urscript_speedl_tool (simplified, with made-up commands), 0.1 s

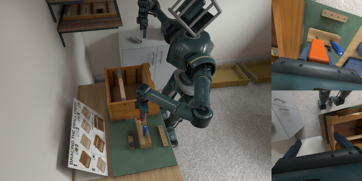R 52 633 1154, 1 100 0, 18 0 -98, 110. L 37 847 570, 0 100 0, 20 0 -98, 42. Base. Camera 1850, 0 75 67, 100 0 0

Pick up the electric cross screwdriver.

right: speedl(in_tool([0.000, 0.000, 0.000, 0.00, 0.00, 0.00]), a=5)
right: rq_move(0)
left: speedl(in_tool([-0.001, -0.007, -0.111, 0.00, 0.00, 0.00]), a=5)
left: rq_move(185)
set_base([0.000, 0.000, 0.00])
